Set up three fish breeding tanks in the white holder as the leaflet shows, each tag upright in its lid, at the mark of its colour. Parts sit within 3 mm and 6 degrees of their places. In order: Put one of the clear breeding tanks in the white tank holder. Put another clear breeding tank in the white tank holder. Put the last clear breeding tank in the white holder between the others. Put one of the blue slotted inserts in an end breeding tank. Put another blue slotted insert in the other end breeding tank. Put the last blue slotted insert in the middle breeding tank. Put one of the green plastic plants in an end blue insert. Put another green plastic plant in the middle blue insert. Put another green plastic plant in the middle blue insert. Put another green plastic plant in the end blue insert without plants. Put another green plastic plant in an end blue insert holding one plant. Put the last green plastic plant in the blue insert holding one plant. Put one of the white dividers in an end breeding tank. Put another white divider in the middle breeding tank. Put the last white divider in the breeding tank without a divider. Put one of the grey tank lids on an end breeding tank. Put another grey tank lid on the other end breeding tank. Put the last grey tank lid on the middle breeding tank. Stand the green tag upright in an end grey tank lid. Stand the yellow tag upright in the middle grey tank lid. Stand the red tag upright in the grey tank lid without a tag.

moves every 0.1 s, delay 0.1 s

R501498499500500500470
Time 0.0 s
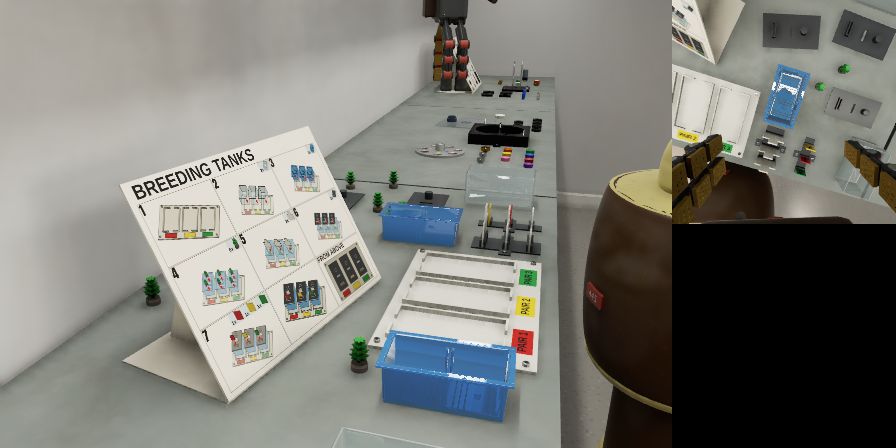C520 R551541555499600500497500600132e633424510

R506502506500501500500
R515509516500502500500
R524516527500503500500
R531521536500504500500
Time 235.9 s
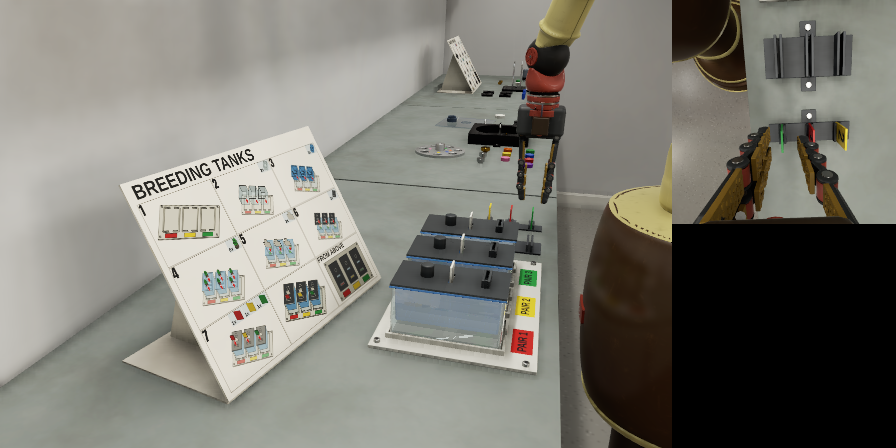C520 R603598568500600500405500531032e625442514

hold
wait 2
R502503499500499500486
R504509500
R504516500501500500500
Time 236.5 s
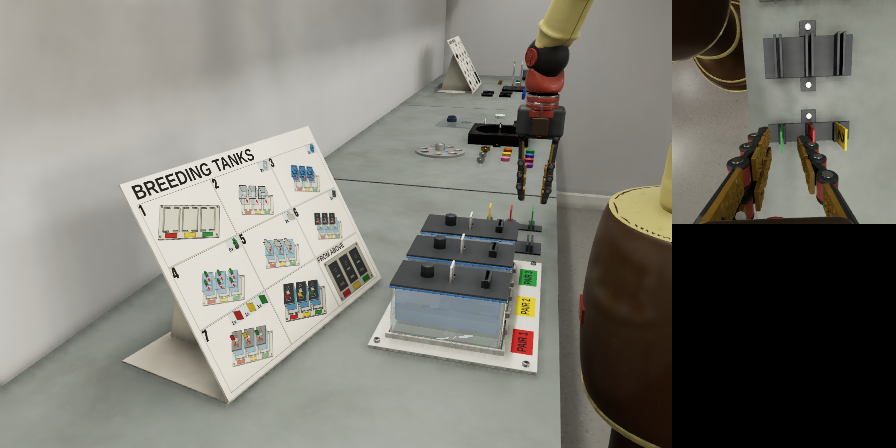C520 R603599568500600499405500530032e625443516

R502519500
R501516499
R501512498
R501506498
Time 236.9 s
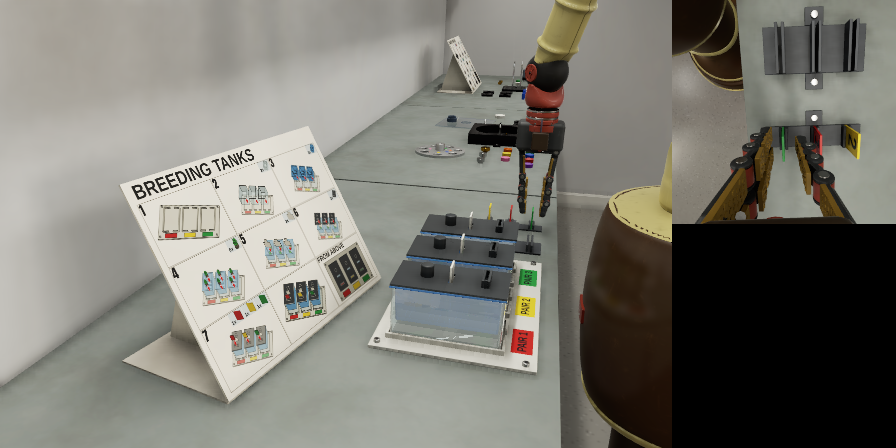C520 R604607568500600500405500531019e623447521

hold
hold
hold
hold
R500498499500500501482
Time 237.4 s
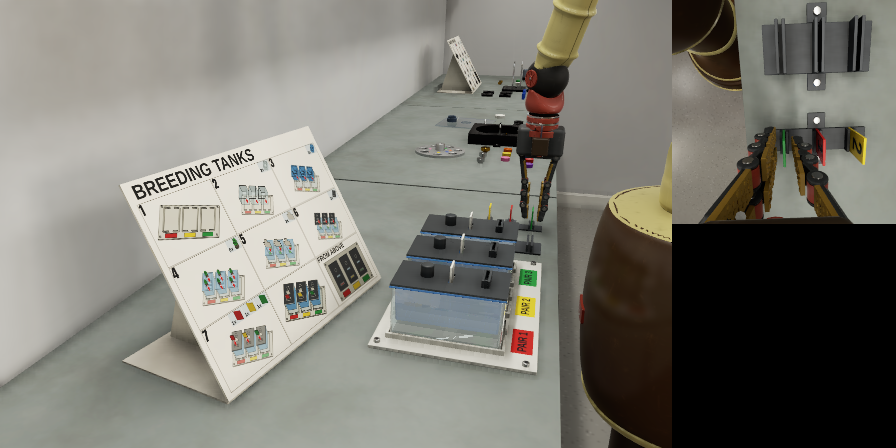C520 R604608568500600500405500531018e623448521

hold
hold
hold
hold
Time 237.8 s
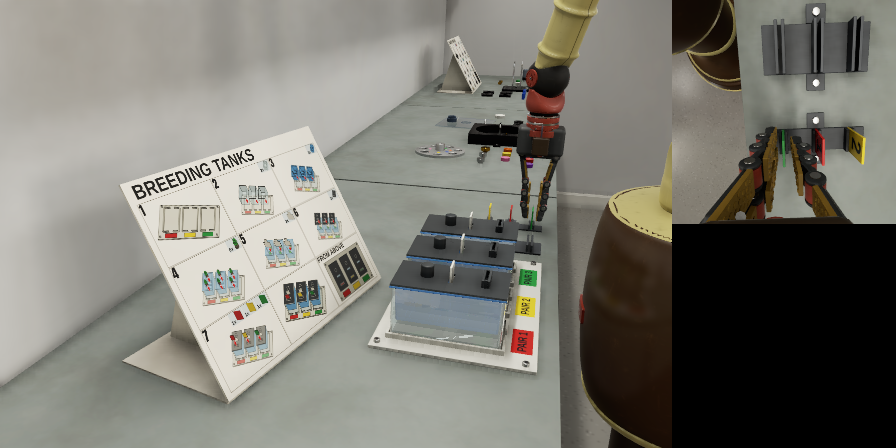C520 R604608568499600500405499531009e623448521

hold
hold
hold
hold
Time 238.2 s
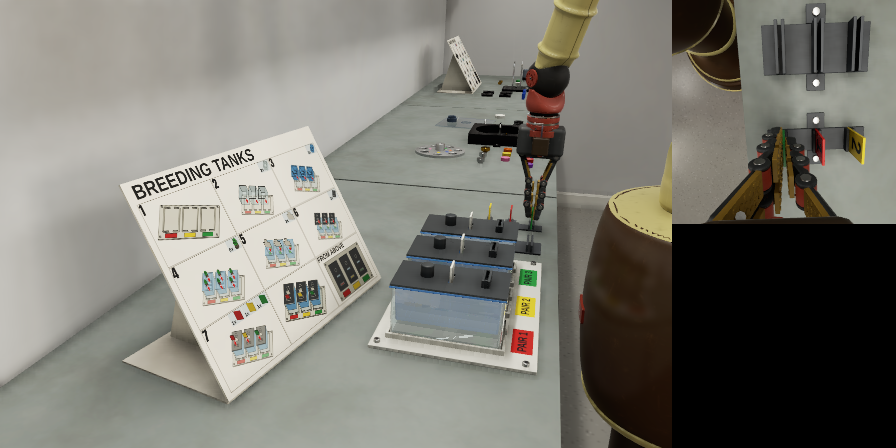C520 R604608568499600500405499531002e623448521

hold
hold
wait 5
R499484497
R497470493
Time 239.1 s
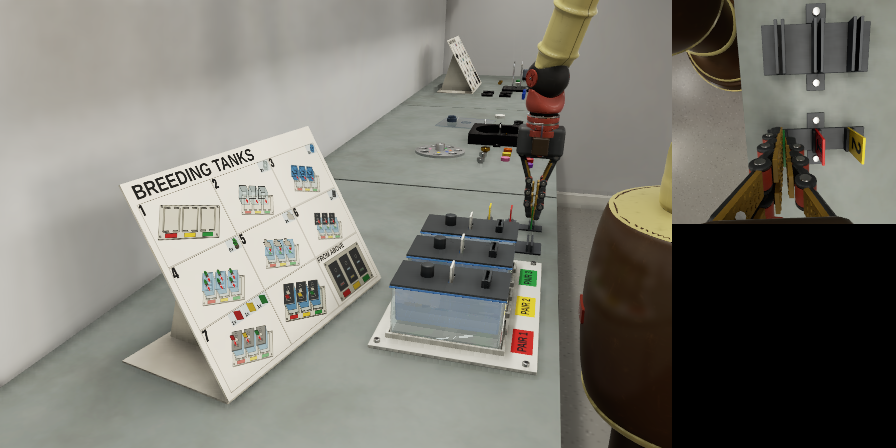C520 R604608568499600500405499531001e623446520

R491462483499500500500
R484463471498500500500
R478465462497499501500
R474468456496499502500
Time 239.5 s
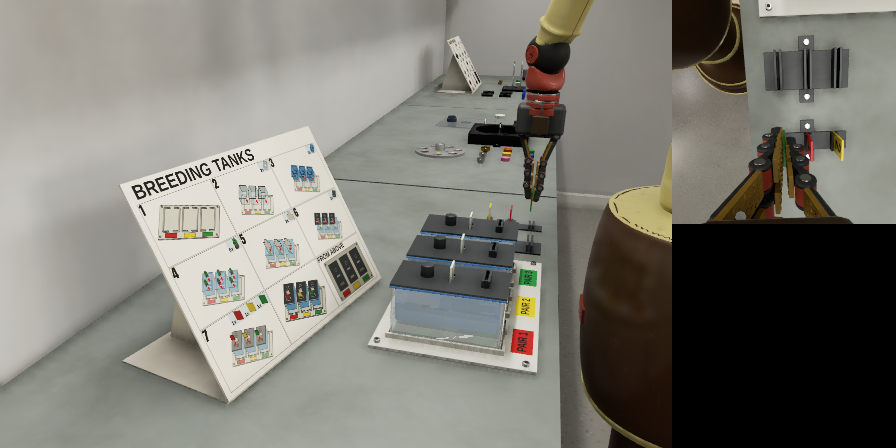C520 R599593559499600500405499531001e626437504

R472472453495500502500
R472475451495500502500
R471477450495500502500
R471478449494500502500
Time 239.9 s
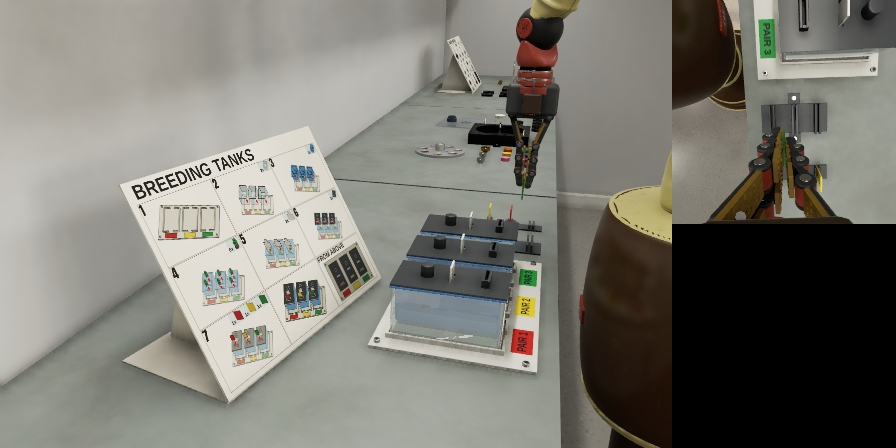C520 R587581539497600495405499530001e629431488

R471481449494500502500
R471485450495500502500
R474492455496499502500
R479501462
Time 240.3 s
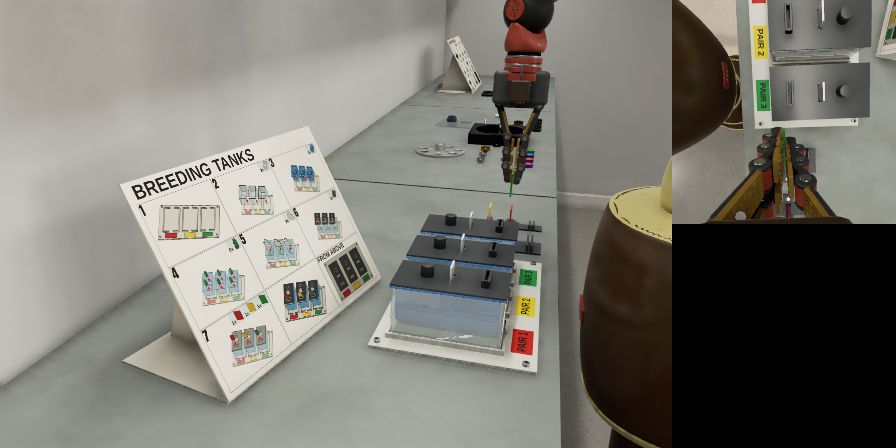C520 R575574518496599490405499530001e632429479

R486510475497500501500
R493514487
R498512495
R501508498499500501500
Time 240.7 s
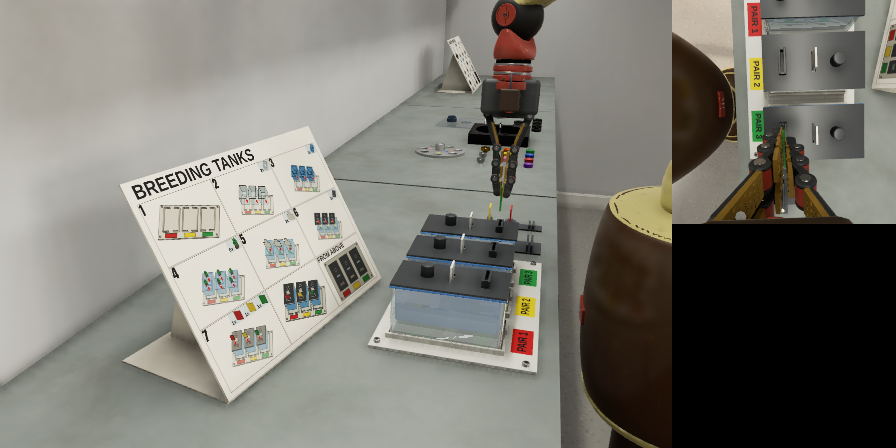C520 R570578508496599488405500530001e629430480

R502504499
R501502500
hold
hold
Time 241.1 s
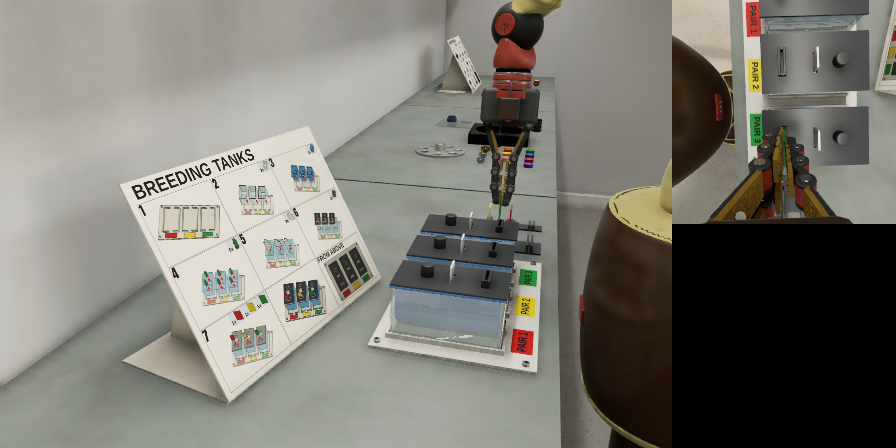C520 R569581508495599487405499530001e627431482

hold
hold
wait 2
R502499501
hold
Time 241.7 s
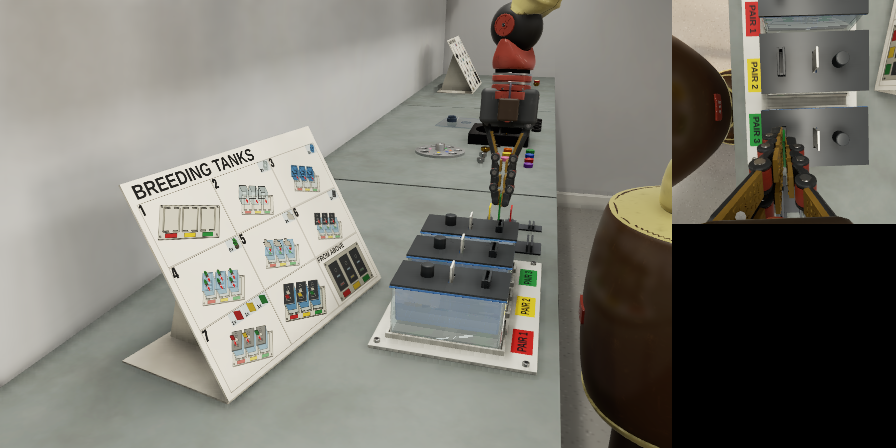C520 R569581508495599487404499530001e627431482

hold
hold
R502499500
R503500499
hold
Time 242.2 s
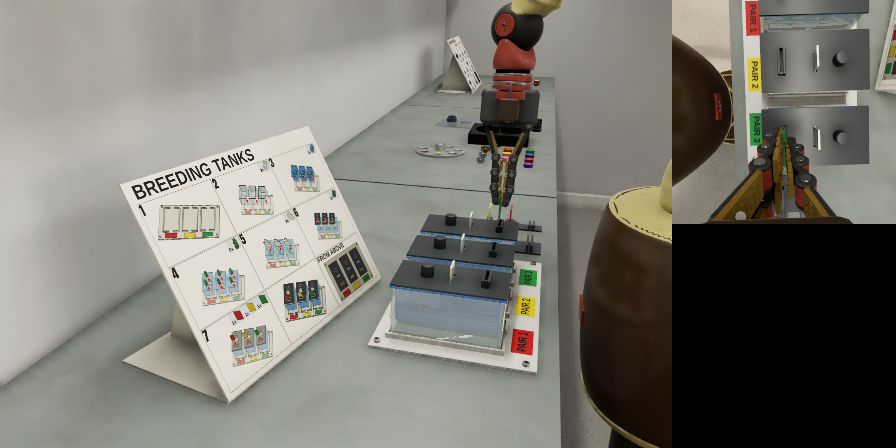C520 R570581508495599487404499530001e627431482

hold
R501499500
R501501500
R501503500
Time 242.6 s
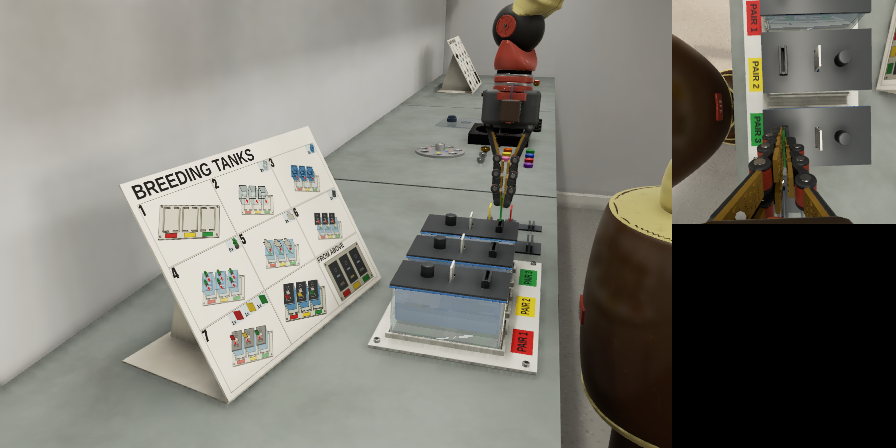C520 R570582508495599487405499530001e626431482

R501503500
R502502500
R502501500501501501500
R501500500502501500500
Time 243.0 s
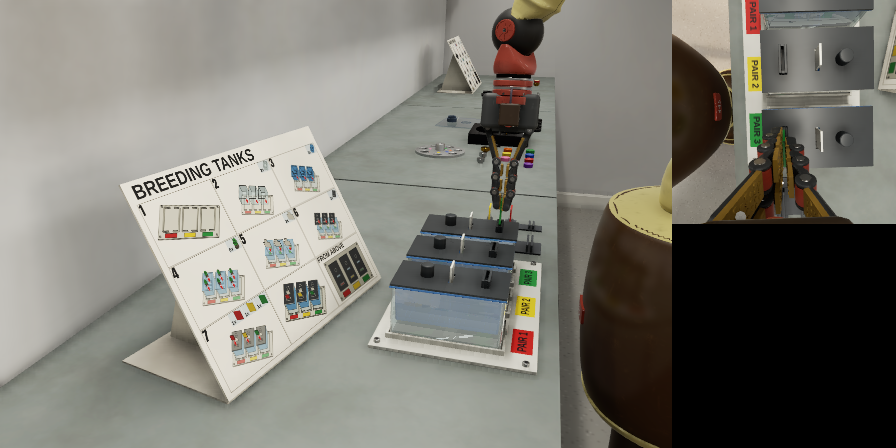C520 R570584508495599487405499530001e626431482

R501500499505500498500
R500502498506500498500
R500503497506500498500
R500504498505500498500
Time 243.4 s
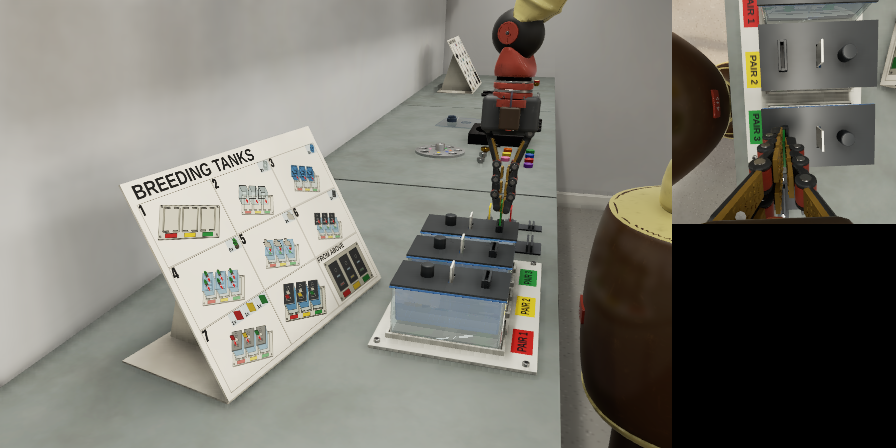C520 R570585507497600494405499530001e625431481

R500504498505500499500
R500503499
R501500500501500500500
hold
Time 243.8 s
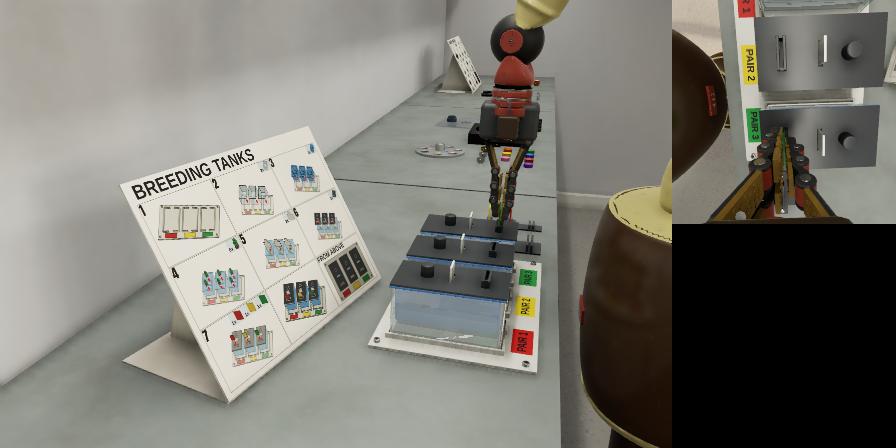C520 R569586506498600500405498530001e624432480

hold
R501499500500500500510
hold
hold
hold
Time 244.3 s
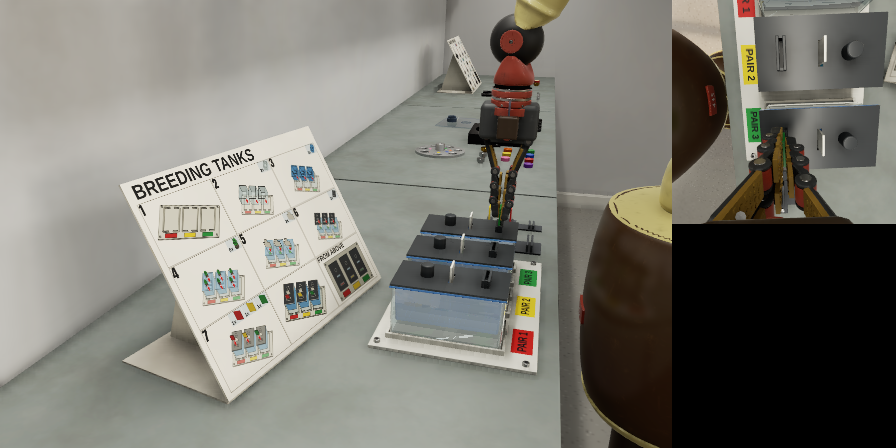C520 R569586506499600500405499530001e624432480

hold
hold
hold
hold
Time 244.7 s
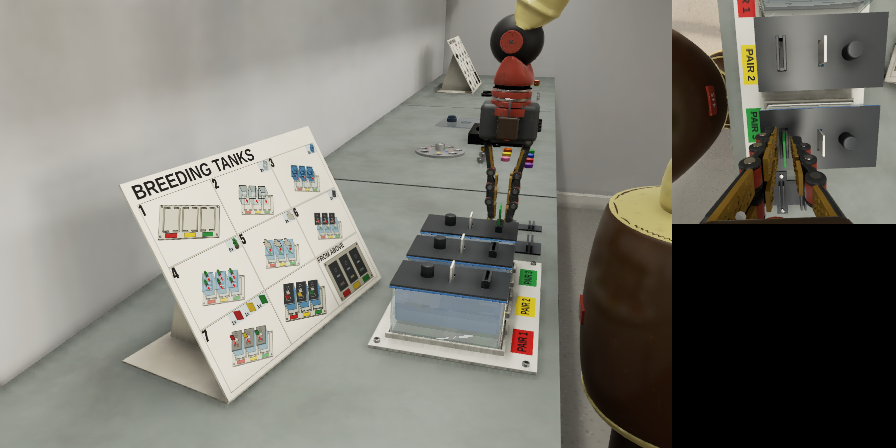C520 R569586506499600500405499530016e624432480

R501486501
R502473504
R505471515
R508479528
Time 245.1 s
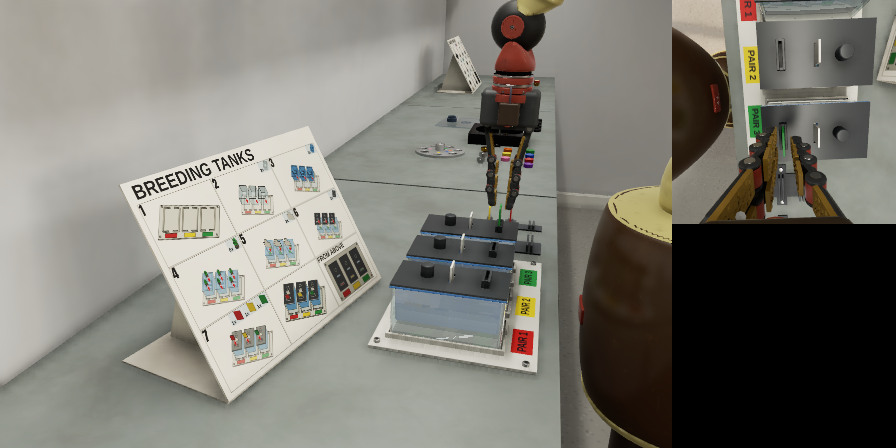C520 R570579508498600500405498530016e628430478

R509490543
R511498554500500499500
R513505559
R515509560
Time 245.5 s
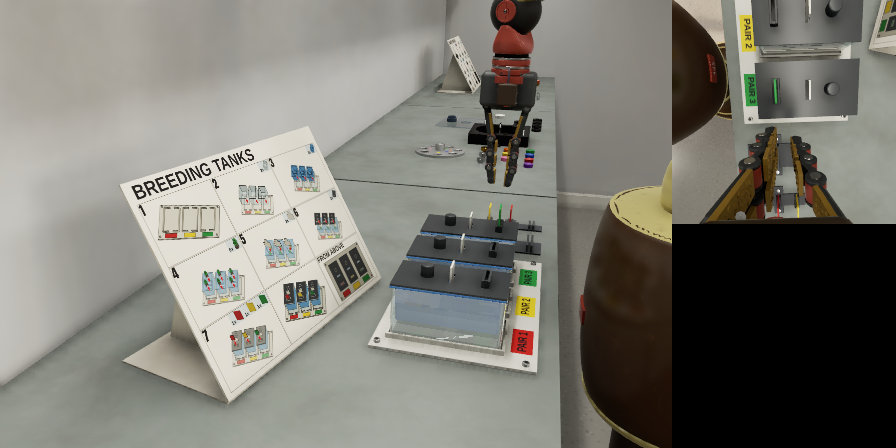C520 R574577530498600499405499530016e627430485

R516512559
R515514559
R514517558
R514521556
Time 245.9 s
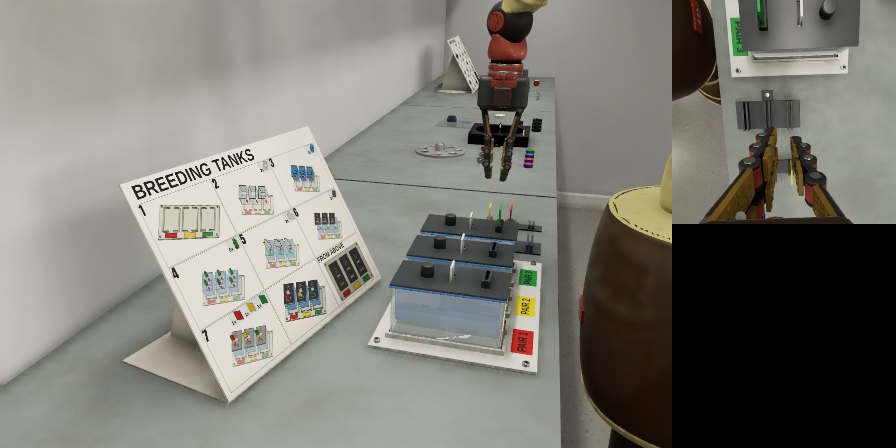C520 R579583556498600499405499530016e620435502

R513525550502501499500
R511527541
R507526526502500499500
R504522513
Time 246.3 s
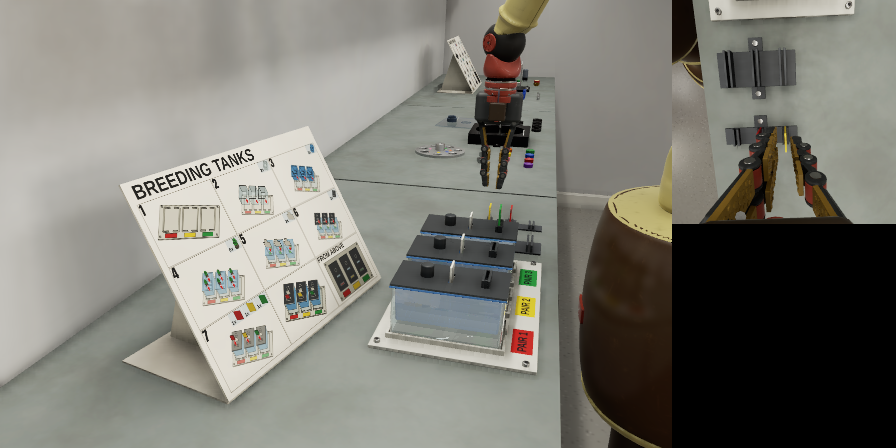C520 R583594574500600499405500531016e616444518

R502513504
hold
hold
R501499499
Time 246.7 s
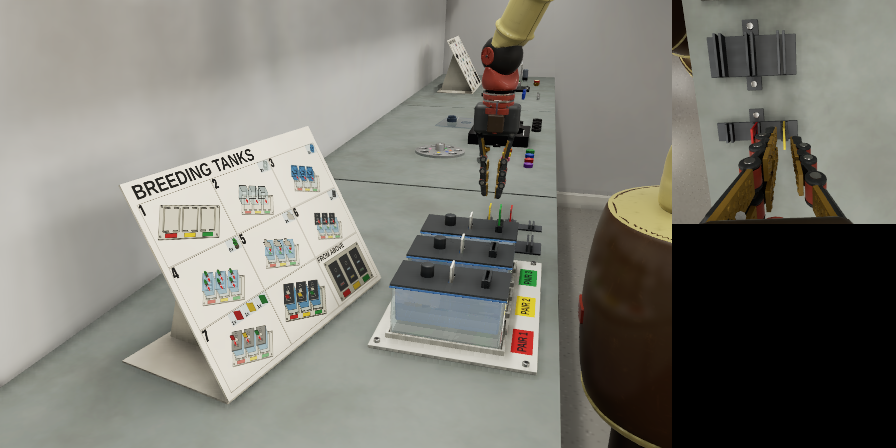C520 R583598575500600500405500531015e615446520

hold
hold
hold
R500498498
hold
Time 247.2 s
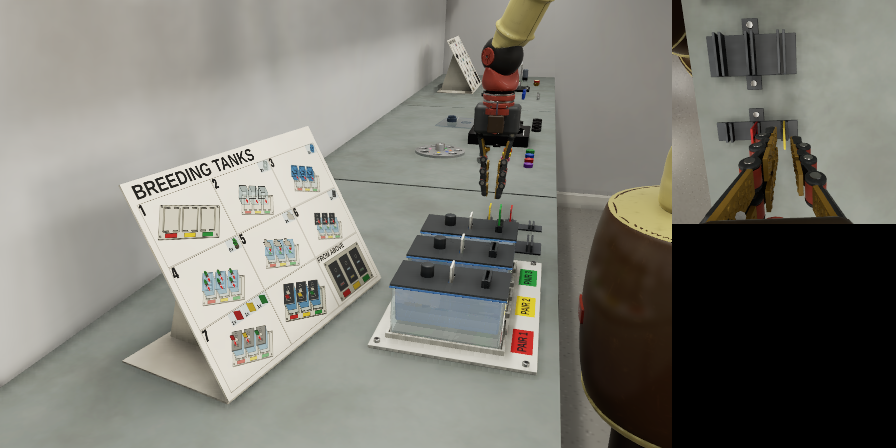C520 R583598576500600500405500531016e614446520

hold
hold
R500505499
R500512499500500501500
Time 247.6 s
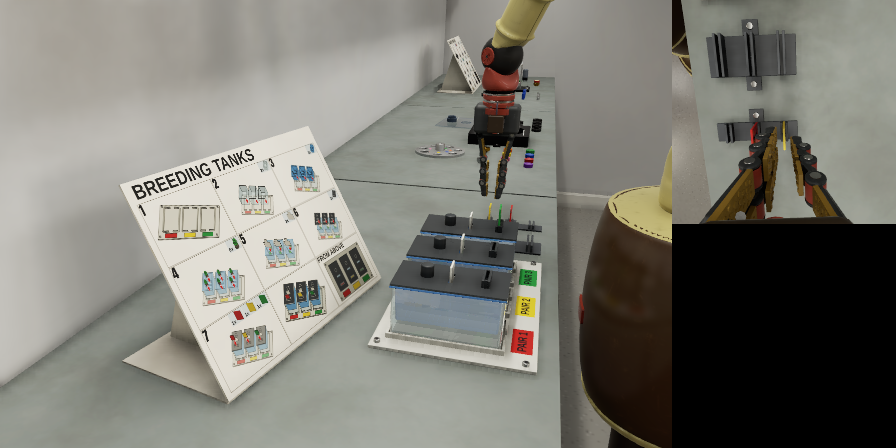C520 R583598575500600500405500531016e614446521

R500516498
R501516499
R501515498
R501511498
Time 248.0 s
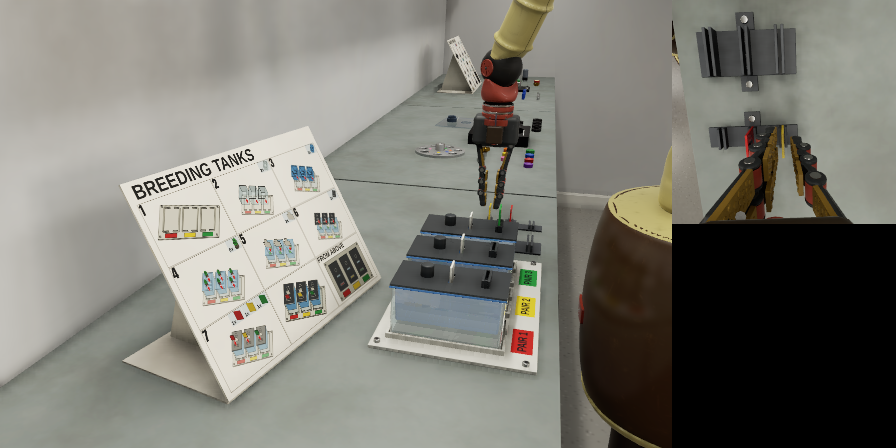C520 R583606575499600500405499531016e612450525

R500505499
hold
R501498499
hold
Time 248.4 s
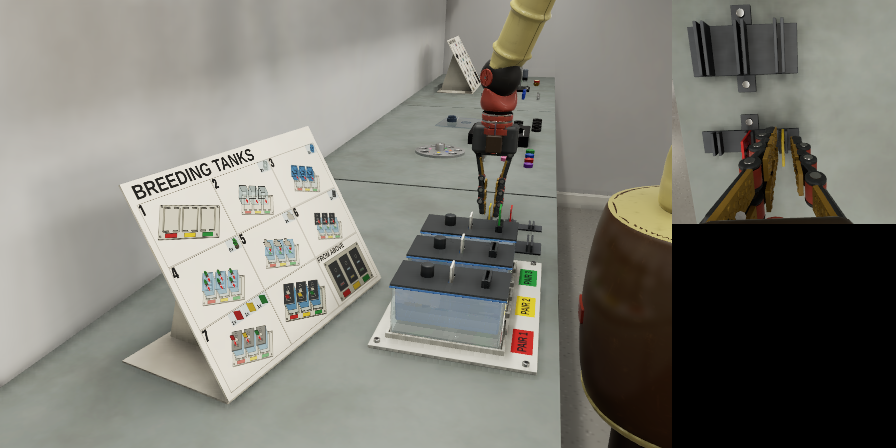C520 R582608575499600500405499531016e611451526

hold
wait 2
R500498498
hold
hold
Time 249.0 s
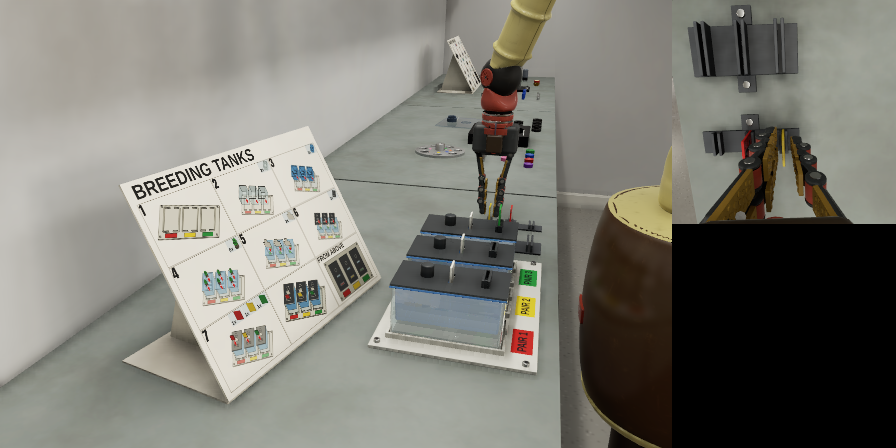C520 R582608575499600500405499531016e611451526

R501498499
hold
R501498499500500501484
hold
hold
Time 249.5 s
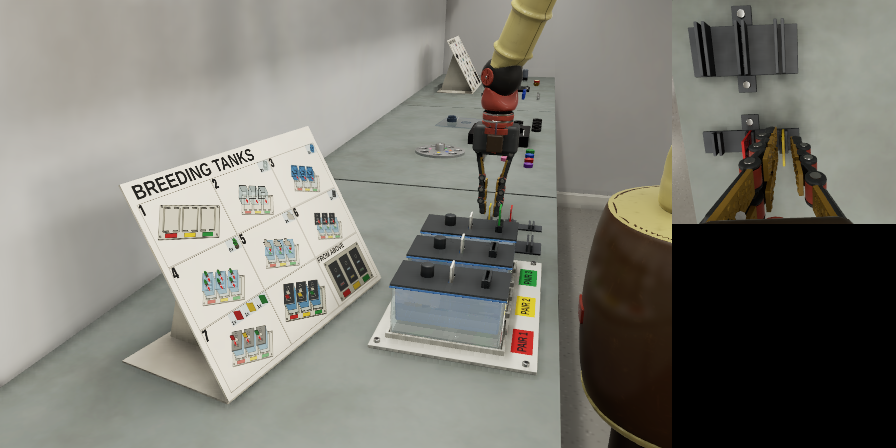C520 R583608575498600500405498531016e612451526

hold
hold
hold
hold
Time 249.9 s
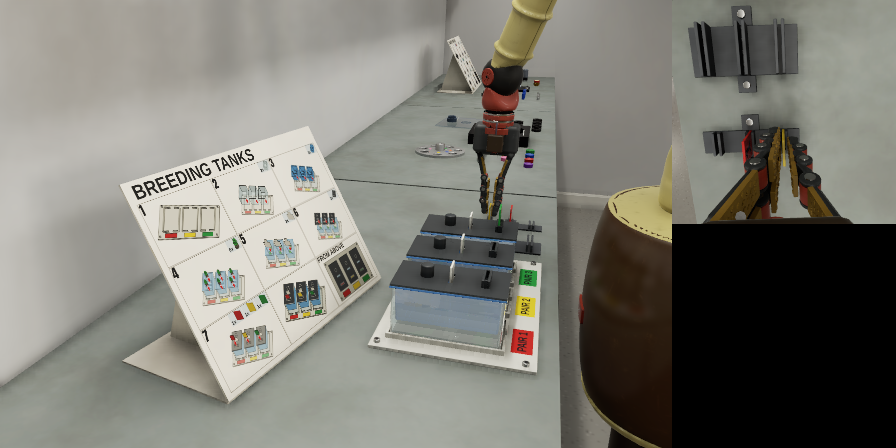C520 R583608575498600500405498531004e612451526

hold
hold
hold
hold
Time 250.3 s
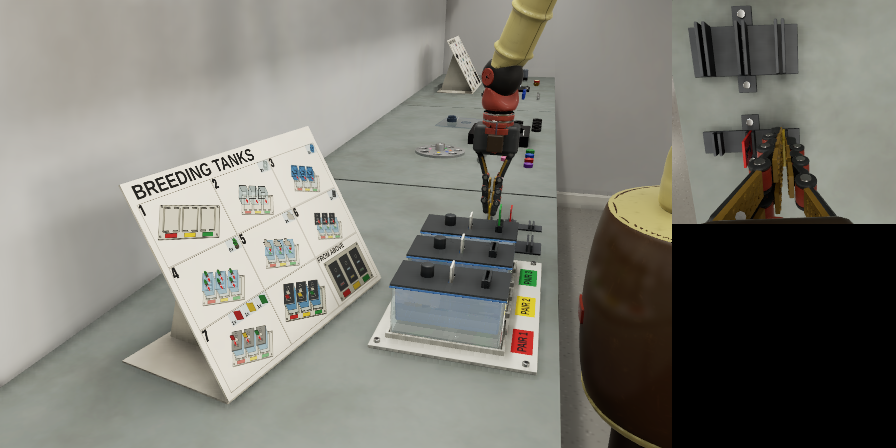C520 R583608575498600500405498531001e612451526

hold
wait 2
R500483498
R499467494
R496455482
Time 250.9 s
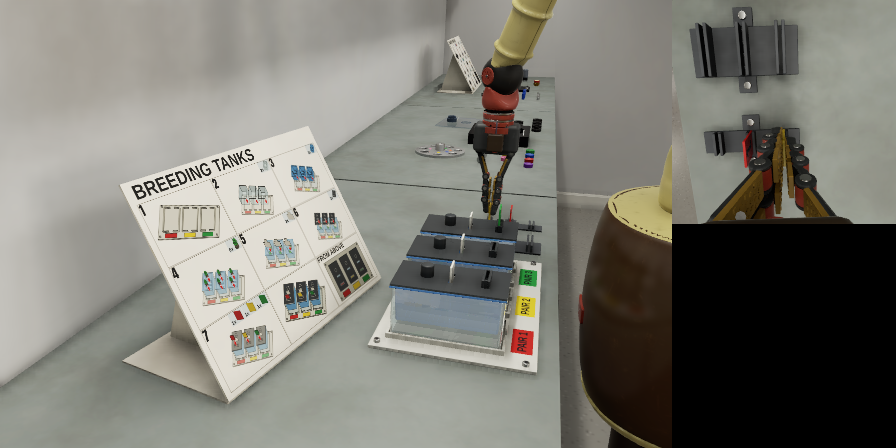C520 R583606575498600500405499531001e612450524

R494453468498500500500
R490457456497500500500
R487465448
R486473443497500501500
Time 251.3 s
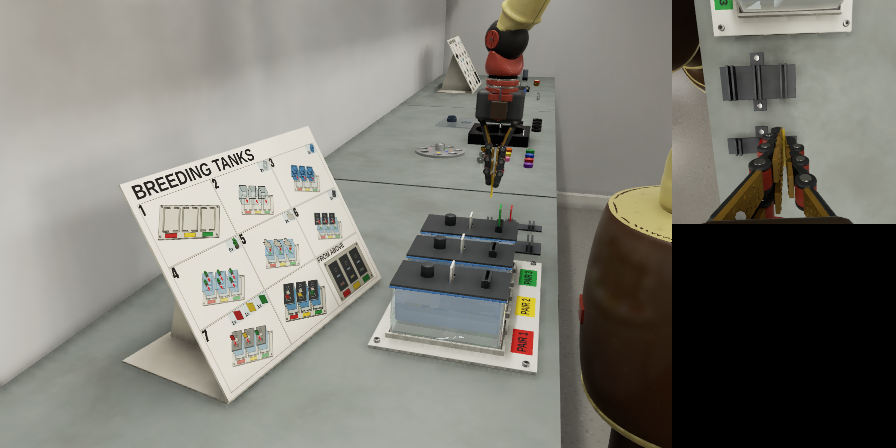C520 R580587563498600499405498531001e618438508

R485477441496500501500
R485480440495500501500
R485481438495500501500
R486482438495499502500
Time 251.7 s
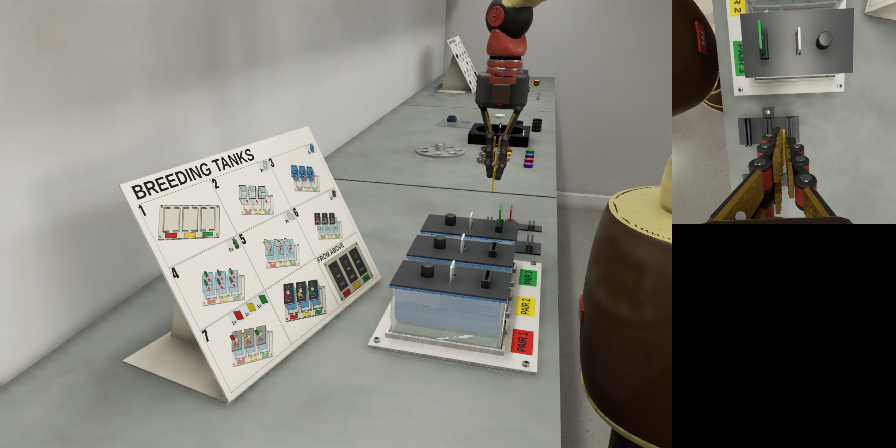C520 R573577535497600496405499531001e626430486

R486483438
R485484439496500502500
R485485439495500501500
R485491439495500501500
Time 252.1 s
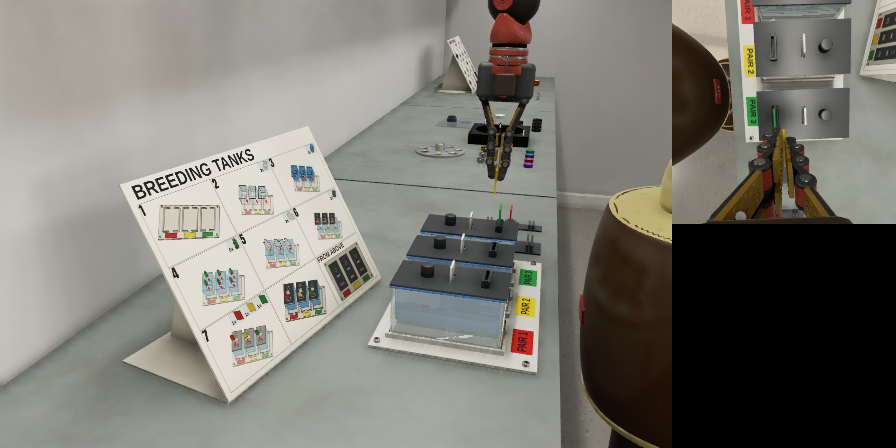C520 R567570508496600492405498530001e635427475

R486498441496500501500
R489510450496500501500
R492519462
R496524478497500501500
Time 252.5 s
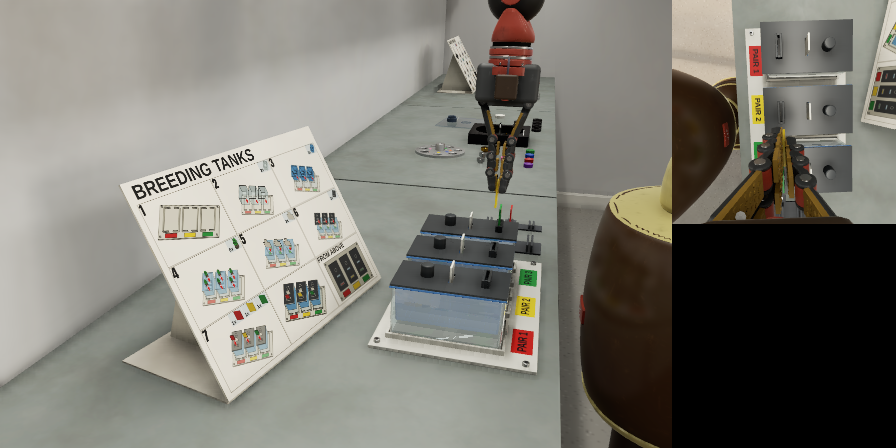C520 R562570487496599490405499530001e635427473

R499523491
R501516498
R502508500
R502503500500500501500
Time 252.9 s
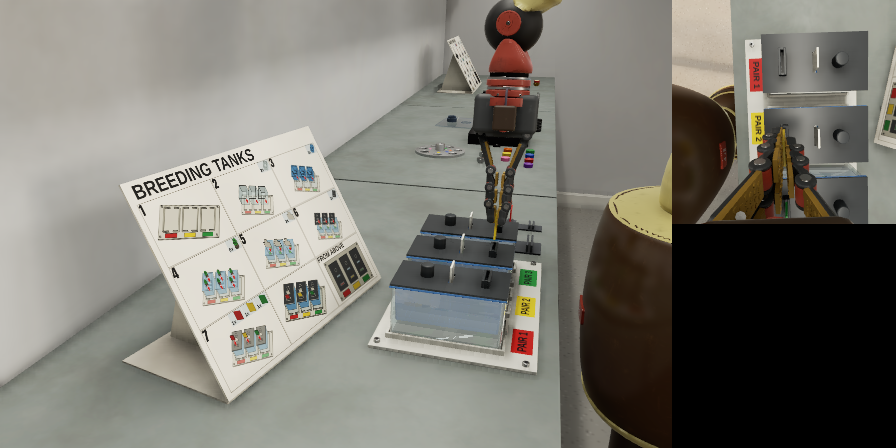C520 R560580480495599487405499530001e627430475

R502502500
R501501501
hold
hold
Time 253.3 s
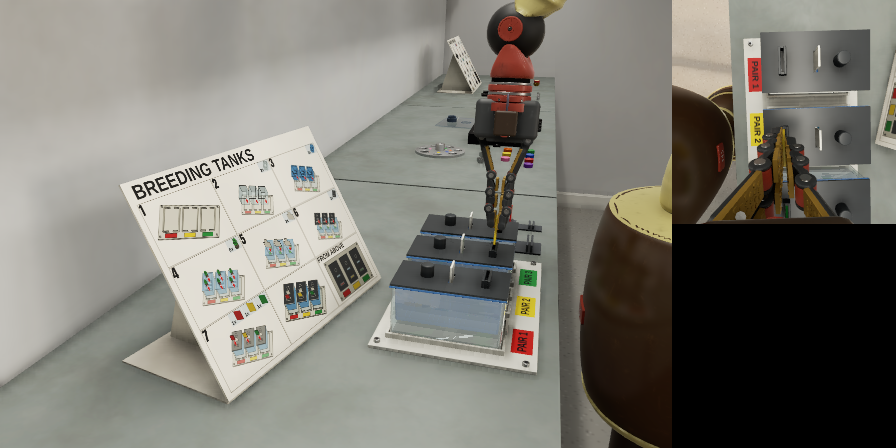C520 R561582480494599487405499530001e626430475

hold
hold
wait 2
R502499502
hold
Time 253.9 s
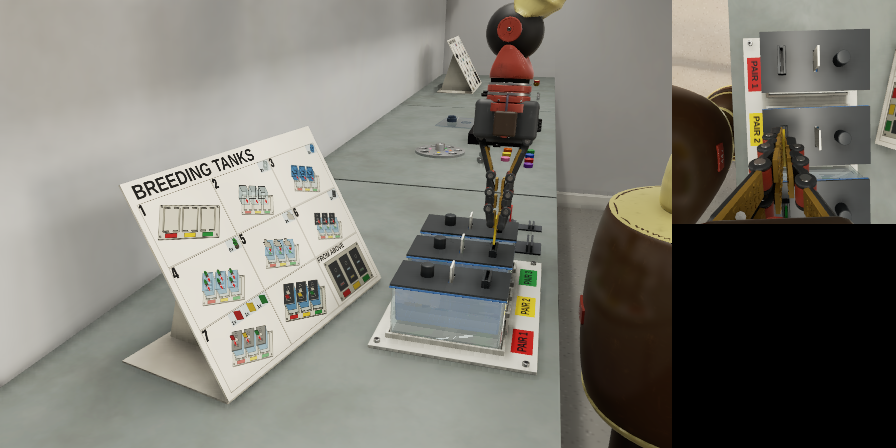C520 R561582481494599487405499530001e626430475

hold
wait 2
R501499500
R501500500499500500500
R501501500
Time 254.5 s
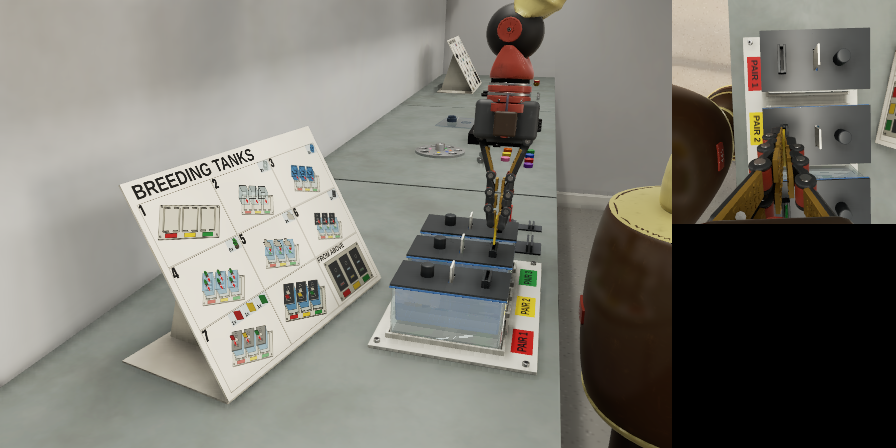C520 R561582480495599487405499530001e626430475

R501501500
R501502501
R502502501
R502501501
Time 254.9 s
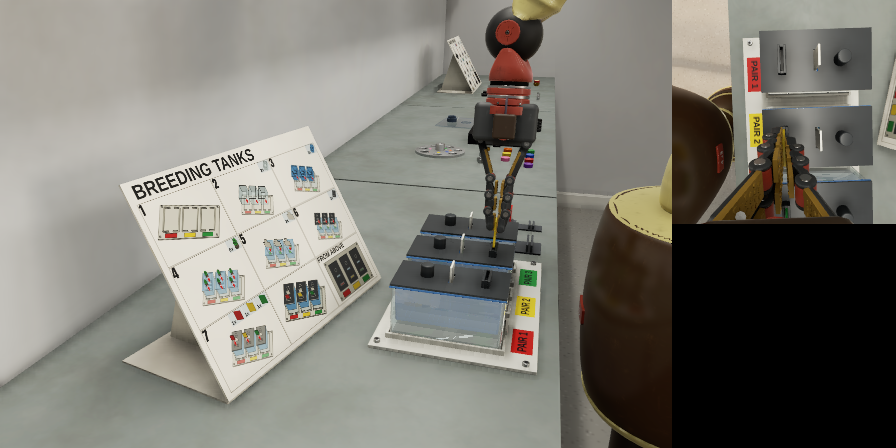C520 R561583480495599486405499530001e624431476

R502500500501500500500
R501501500504500499500
R501501499506500498500
R500502498506500498500
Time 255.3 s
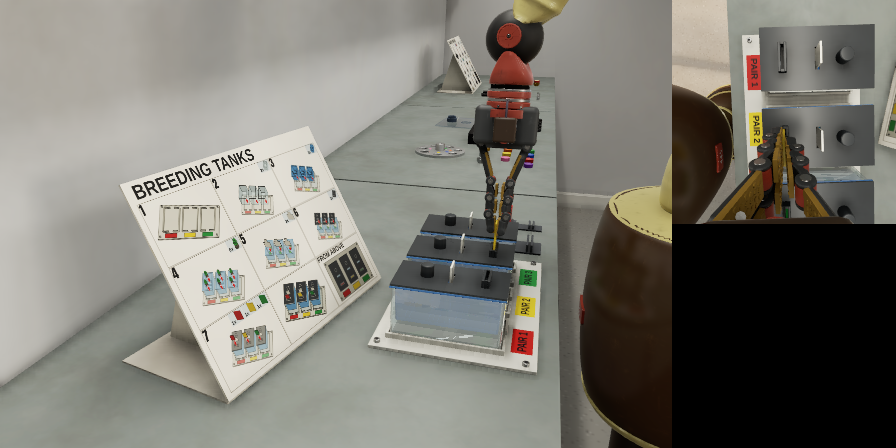C520 R561584480496599490405499530001e623431475

R500503498506500498500
R500504499505500499500
R500504500504500499500
hold
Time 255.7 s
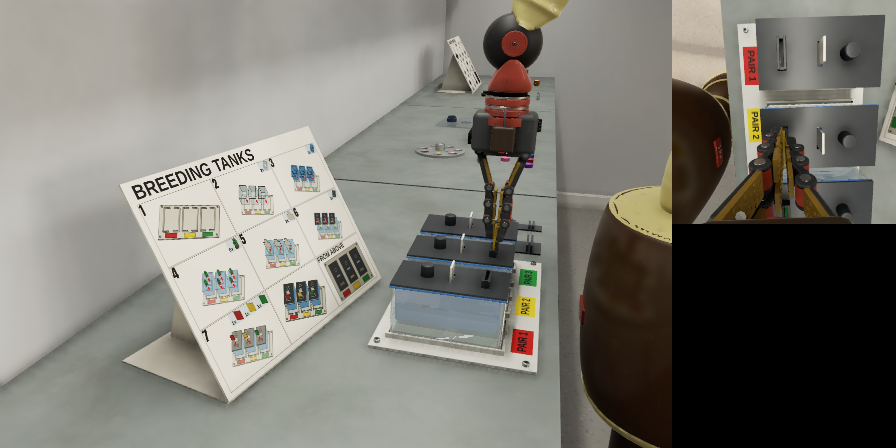C520 R560586479498600498405499530001e620431474

R501499501500500500500
R502499501499500501500
hold
hold
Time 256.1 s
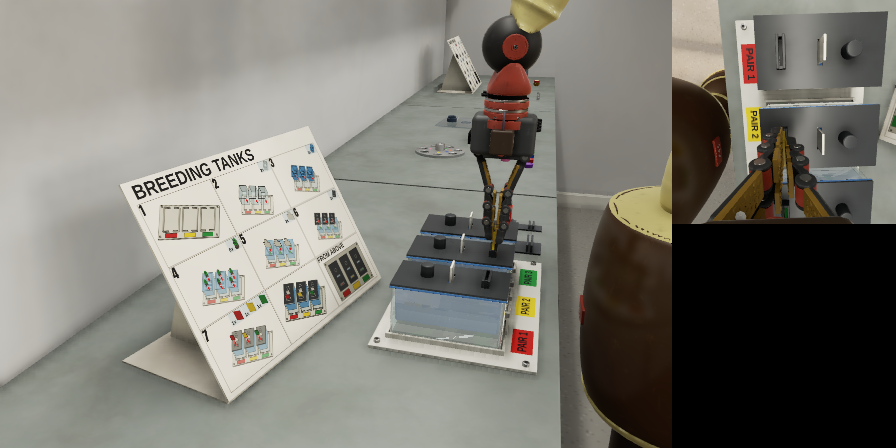C520 R560586479498600499405499530001e620431474

hold
hold
R501499500500500500510
hold
hold
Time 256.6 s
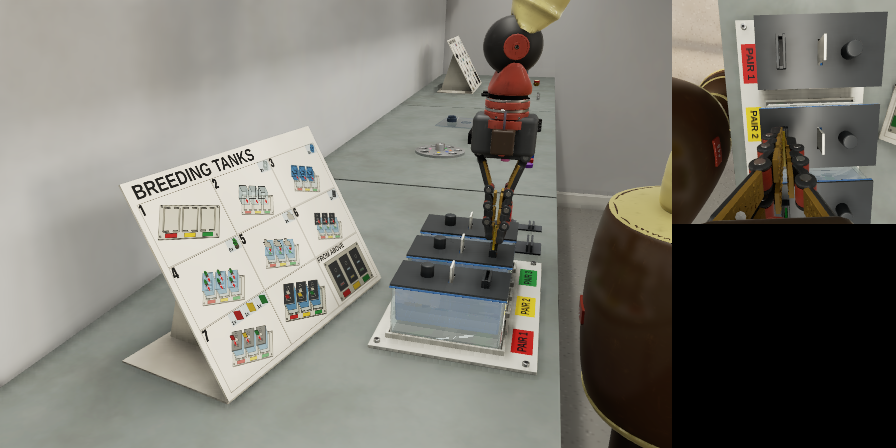C520 R560586479498600499405499530001e620431474

hold
hold
hold
hold
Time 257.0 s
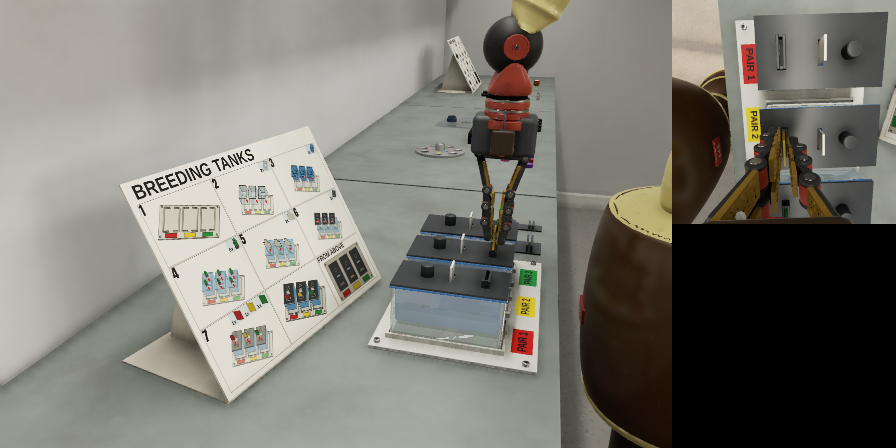C520 R560586479498600499405499530015e620431474

hold
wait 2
R502484503
R504471507
R508467517
